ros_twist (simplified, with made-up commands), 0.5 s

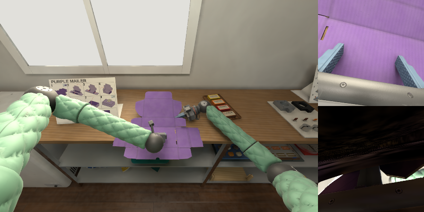R 770 -123 840, -15 92 -36, -99 -16 0, 0. L 628 20 838, 74 0 -67, 0 -100 0, 100. Base. Head 0 40. Camera 144 -2 1481, 76 0 -65, 0 -100 0

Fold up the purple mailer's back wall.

right_twist: {linear: {x: -0.077, y: 0.026, z: 0.063}, angular: {x: 0.26, y: 0.07, z: 0.18}}
right_gripper: {position: 0.000}
left_twist: {linear: {x: -0.001, y: 0.000, z: 0.000}, angular: {x: 0.00, y: 0.00, z: 0.00}}
left_gripper: {position: 0.100}
cmd_vel: {linear: {x: 0.001, y: 0.000}, angular: {z: 0.000}}
head: {pan: 0.00, tilt: 0.00}
